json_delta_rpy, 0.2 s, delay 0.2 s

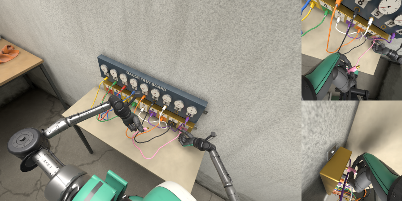R 586 106 91, 27 96 -2, 0 -2 -100, 2, tips 18 36 105, 18 60 107, 7 46 62, -10 44 56, -22 42 51. L 371 254 267, -20 -86 -47, -51 -32 80, 3, tips 17 -34 106, 18 -59 107, 6 -46 62, -10 -43 55, -22 -42 50. Base. Camera 45 91 967, 58 26 -77, 50 -86 8

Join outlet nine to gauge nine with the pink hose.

{"right": {"position": {"x": 4.5, "y": -0.4, "z": 1.8}, "grip": 0.00, "thumb": {"thumb_x": -0.1, "thumb_y": 1.0, "thumb_z": -1.0}, "index": {"index_x": 0.5, "index_y": -1.0, "index_z": -1.5}}, "left": {"grip": 0.00, "thumb": {"thumb_x": 1.1, "thumb_y": 0.1, "thumb_z": -0.7}}}
